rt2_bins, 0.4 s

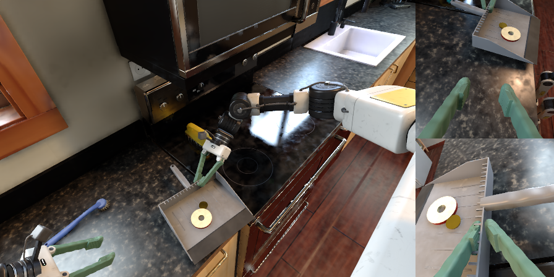R 610 -68 57, -12 81 -58, 98 2 -17, 2. L 579 296 154, 3 -74 -67, -100 -3 0, 46. Camera 197 243 759, 54 -49 -68, -70 -71 -5

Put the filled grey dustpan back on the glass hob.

0 108 63 128 127 129 73 255 128 128 128 128 128 128 160
